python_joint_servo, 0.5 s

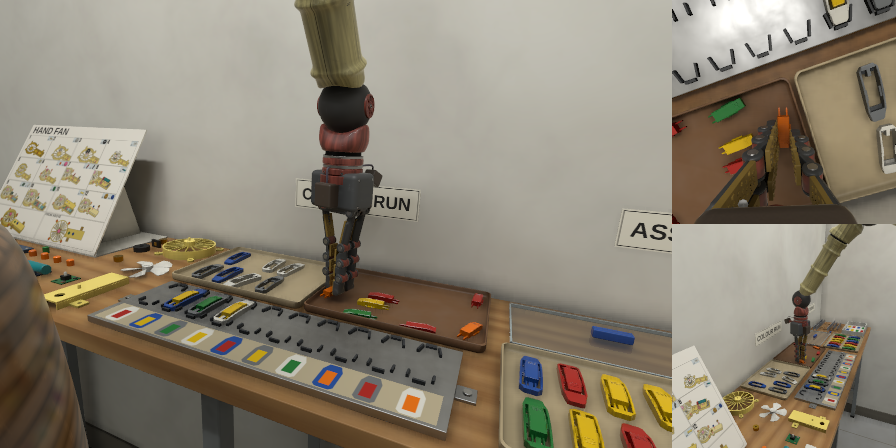R joints 3 36 32 82 0 31 -167, 639 -29 36, 0 0 -100, 28 96 0, 13. Torso joints 288. Base. Camera 85 -257 267, 90 38 -22, 40 -92 4
arm.servo_j([0.051, 0.621, 0.551, 1.424, 0.008, 0.535, -2.912])
arm.gripper.move(0.013)
torso.move(0.288)
base.move(0.000, 0.000, 0.000)

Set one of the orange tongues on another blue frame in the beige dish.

arm.servo_j([-0.018, 0.616, 0.526, 1.406, 0.026, 0.591, -2.380])
arm.gripper.move(0.009)
